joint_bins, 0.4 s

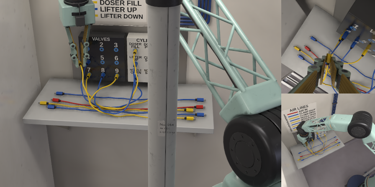R joints -36 52 72 -1 52 12, 825 579 175, 7 4 -100, 42 -91 -1, 13. Torso joints 244. Camera -681 174 856, 87 10 -48, 11 -99 -1

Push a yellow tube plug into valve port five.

140 131 124 124 129 176 0 128
